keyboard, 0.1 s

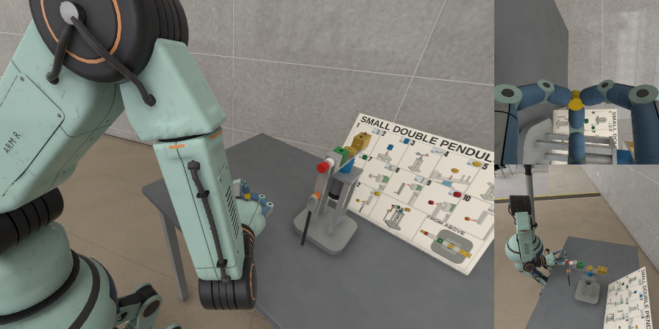R 18 376 433, 12 15 98, 60 -80 5, 10, tips 0 -14 132, 11 6 131, -11 6 132. Base. Camera 529, 2 56 83, 100 -4 0

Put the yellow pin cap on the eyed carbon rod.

> d16 r7 s12 i2 e6 j1 x10
